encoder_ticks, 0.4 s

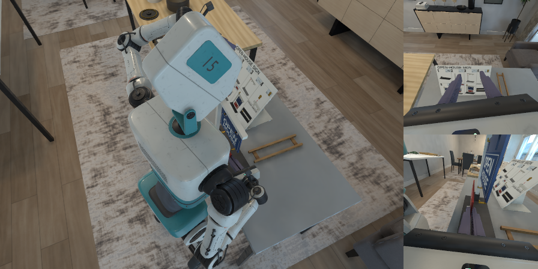R joints -26 10 -2 124 -107 71 -74, 296 -25 110, 25 90 -35, 96 -27 0, 4. L joints 105 71 -67 119 -94 78 -135, 512 272 492, 73 -22 -65, -16 -98 14, 56. Torso joints 384. Base. Camera -178 -394 1190, 35 43 -83, 78 -63 0
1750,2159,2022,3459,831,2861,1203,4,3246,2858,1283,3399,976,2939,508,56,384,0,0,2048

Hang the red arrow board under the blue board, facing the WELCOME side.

1752,2155,2017,3457,826,2859,1204,0,3245,2859,1283,3400,975,2939,508,56,384,0,0,2048
